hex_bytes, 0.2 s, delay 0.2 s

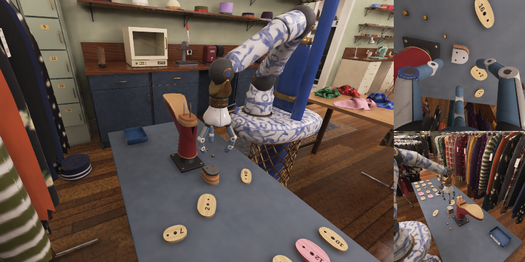R 75 345 567, 0 100 0, 15 0 -99, 72, tips 0 -44 147, 38 22 146, -38 22 147. Base. Camera 1257, 2 46 89, 100 -4 0

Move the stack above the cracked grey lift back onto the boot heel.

80A80B93880C81172D7D8800800800800800800800800800800800800
